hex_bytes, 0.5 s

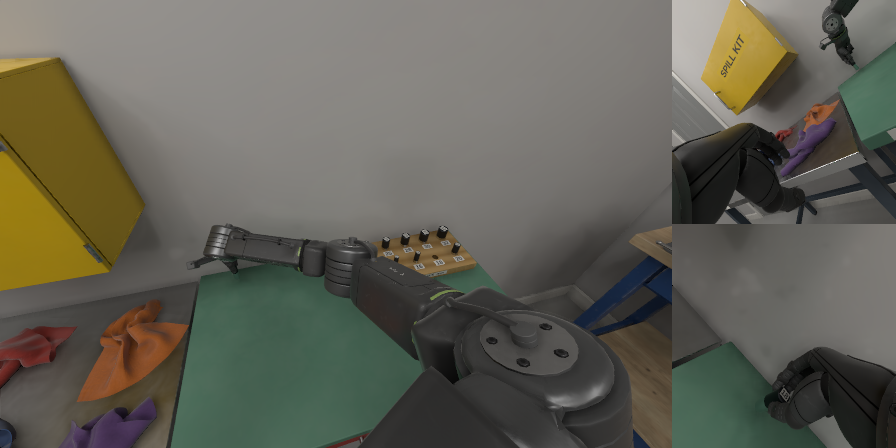R -297 572 490, 0 100 0, -38 0 92, 11, tips 13 26 104, 20 49 105, 5 50 105, -8 34 48, -18 34 43. L -334 562 -90, -32 87 38, 56 50 -67, 39, tips 13 -14 105, 18 -66 105, 3 -65 105, -11 -65 102, -23 -67 92. Base. Head -40 40. Camera 1462, 0 64 77, 100 0 0

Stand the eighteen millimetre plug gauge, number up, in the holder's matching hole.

5C574C72B80880580EFFF8008008008008008008008008007FB80C7F1800800800800800800800800800833800800800800800800800800800800800800800800800800800800800800
